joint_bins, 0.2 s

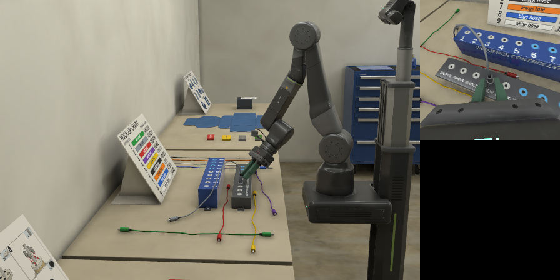R joints 17 24 127 105 29 -139, 408 21 874, 65 29 -70, 41 -91 0, 20. Torso joints 406. Base. Camera 376 1846 1487, 9 -96 -25, -100 -8 -2

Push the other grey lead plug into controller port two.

126 109 130 95 125 182 45 128 128 128 128
